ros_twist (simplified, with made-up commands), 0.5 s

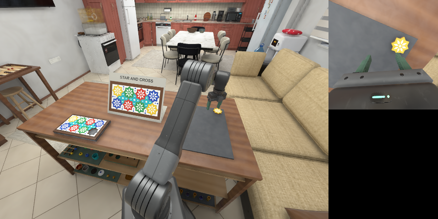R 515 -504 75, -1 1 -100, 1 -100 -1, 71. Base. Camera -85 -20 633, 75 -16 -64, -21 -98 0

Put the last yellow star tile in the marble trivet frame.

twist: {linear: {x: 0.026, y: -0.113, z: -0.053}, angular: {x: 0.01, y: -0.01, z: 0.02}}
gripper: {position: 0.071}
cmd_vel: {linear: {x: 0.000, y: 0.000}, angular: {z: 0.000}}
